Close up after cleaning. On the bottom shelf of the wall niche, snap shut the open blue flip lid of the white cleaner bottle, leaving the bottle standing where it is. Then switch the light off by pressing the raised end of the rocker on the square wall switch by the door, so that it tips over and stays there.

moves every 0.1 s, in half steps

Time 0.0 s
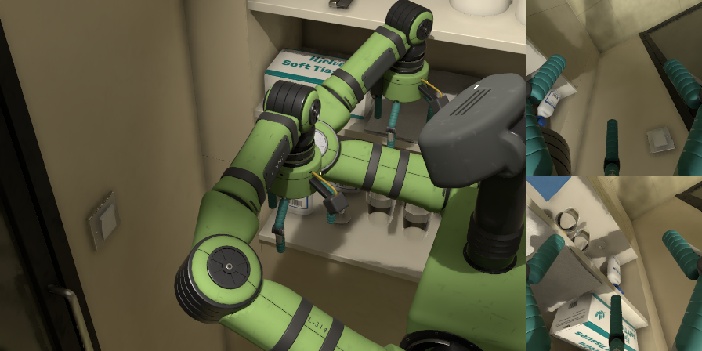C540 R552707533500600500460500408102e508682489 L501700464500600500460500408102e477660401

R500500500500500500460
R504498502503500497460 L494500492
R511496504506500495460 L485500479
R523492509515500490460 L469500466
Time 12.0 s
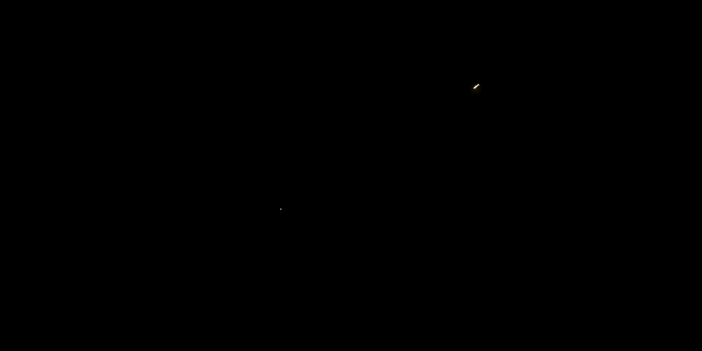C540 R493761560525518595537589473102e543762479 L426726501426557536459503409058e473681412

L539458488499498498540
L525470495499498498521
L512482498
hold
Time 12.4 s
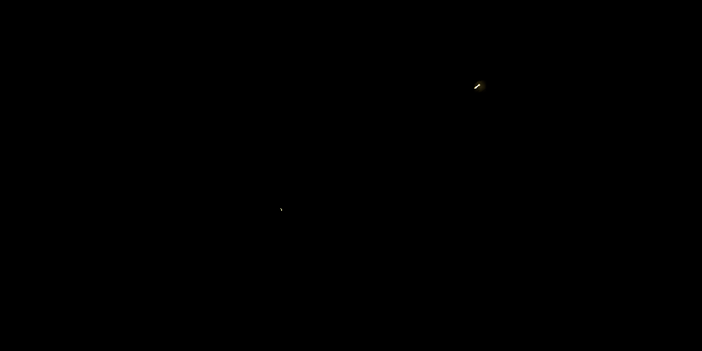C540 R493761560525518595537589473102e543762479 L432720499426558535459503409102e473676410

hold
L502500499
hold
hold
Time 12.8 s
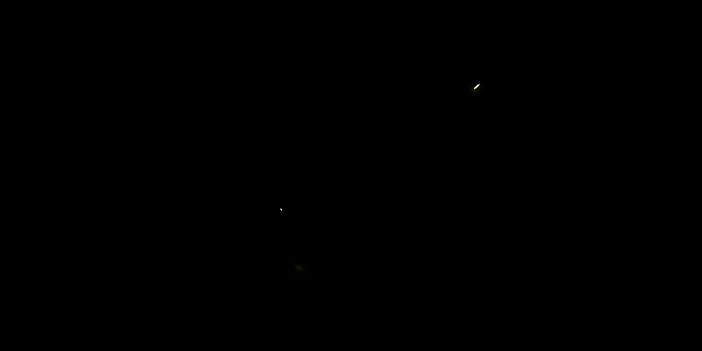C540 R493761560525518595537589473102e543762479 L432720499426558535459503409102e473676410

hold
hold
hold
hold
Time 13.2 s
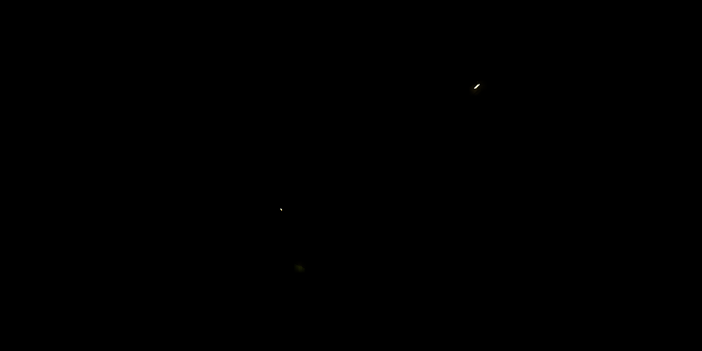C540 R493761560525518595537589473102e543762479 L432720499426558535459503409102e473676410

hold
hold
hold
hold
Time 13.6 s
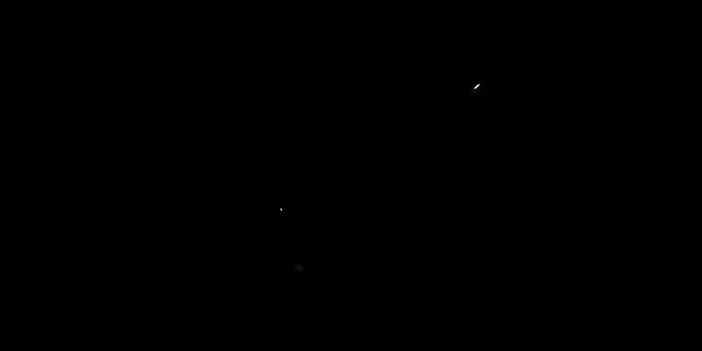C540 R493761560525518595537589473102e543762479 L432720499426558535459503409102e473676410

done
